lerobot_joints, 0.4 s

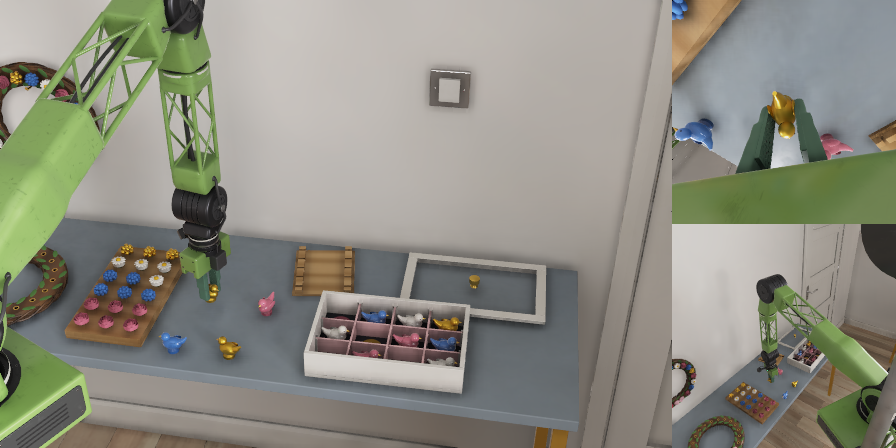R joints -16 66 114 2 0 100, 731 187 42, 0 0 -100, 100 6 0, 26. Torso joints 882. Base. Camera -399 -1047 1339, 65 51 -56, 61 -80 -2
{"j1.pos": -15.6, "j2.pos": 65.7, "j3.pos": 114.1, "j4.pos": 1.9, "j5.pos": 0.0, "j6.pos": 100.2, "grip.pos": 25, "t1.pos": 881.5, "forward.pos": 0.0, "left.pos": 0.0, "turn_left.pos": 0.0}

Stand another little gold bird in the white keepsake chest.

{"j1.pos": -12.4, "j2.pos": 61.2, "j3.pos": 115.7, "j4.pos": -0.2, "j5.pos": 3.2, "j6.pos": 96.8, "grip.pos": 19, "t1.pos": 881.3, "forward.pos": 0.0, "left.pos": -0.1, "turn_left.pos": 0.0}
